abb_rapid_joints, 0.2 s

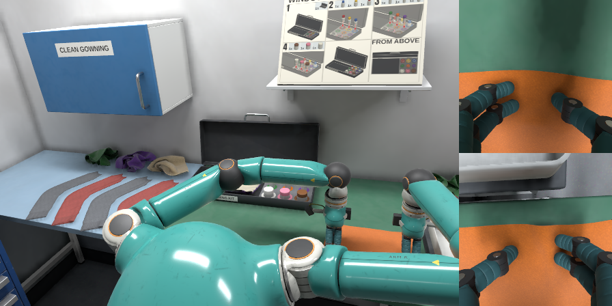R joints 125 130 -84 120 107 -92 -161, 355 -478 18, 1 0 -100, -100 1 -1, 42, tips 0 -29 146, 12 30 147, -12 29 147. L joints 149 -6 -77 54 -73 91 91, 356 -286 17, 0 -1 -100, 100 -1 0, 39, tips 0 27 145, 12 -32 146, -12 -27 146. Torso joints 267. Base. Camera -465 -302 698, 85 33 -42, 33 -94 -8
T_ROB_R: MoveAbsJ [125.4,130.1,-84.2,120.1,106.6,-92.3,-161.3], vmax, fine, tool0;
T_ROB_R: g_MoveTo 41.6;
T_ROB_R: Set_thumb [0.0,-29.0,145.7];
T_ROB_R: Set_index [11.5,30.2,147.0];
T_ROB_R: Set_middle [-11.5,29.2,146.9];
T_ROB_L: MoveAbsJ [148.7,-5.5,-77.0,53.7,-72.7,90.6,90.8], vmax, fine, tool0;
T_ROB_L: g_MoveTo 39.2;
T_ROB_L: Set_thumb [0.0,26.9,144.9];
T_ROB_L: Set_index [11.5,-32.2,146.4];
T_ROB_L: Set_middle [-11.5,-26.5,146.2];
Set_torso [266.7];
Set_base [0.0,0.0,0.0];

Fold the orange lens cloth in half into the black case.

T_ROB_R: MoveAbsJ [125.3,129.8,-84.5,120.0,106.4,-91.5,-161.3], vmax, fine, tool0;
T_ROB_R: g_MoveTo 34.8;
T_ROB_R: Set_thumb [0.0,-25.4,145.2];
T_ROB_R: Set_index [11.5,28.2,146.5];
T_ROB_R: Set_middle [-11.5,25.2,146.4];
T_ROB_L: MoveAbsJ [148.5,-5.5,-77.2,53.4,-73.0,90.5,90.3], vmax, fine, tool0;
T_ROB_L: g_MoveTo 37.1;
T_ROB_L: Set_thumb [0.0,28.0,145.2];
T_ROB_L: Set_index [11.5,-27.1,146.4];
T_ROB_L: Set_middle [-11.5,-26.2,146.0];
